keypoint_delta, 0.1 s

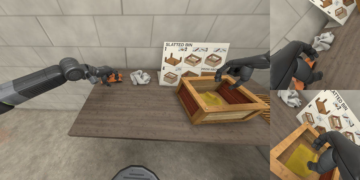R 387 255 298, 1 100 -4, -26 4 96, 40, tips 15 20 124, 23 74 125, 6 75 126, -10 40 66, -21 39 59. L -136 345 420, 19 95 23, -61 30 -73, 40, tips 15 -19 124, 24 -74 125, 6 -74 125, -10 -40 66, -21 -39 59. Base. Head 3 35. Camera 467, -1 71 71, 100 1 0

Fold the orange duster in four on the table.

R497499498494500492504501503t500500500i500500500m500500500r500500500l501500500 L500500500497501497503499503t500500500i500500500m500500500r500500500l500500500 B500500500 E501500
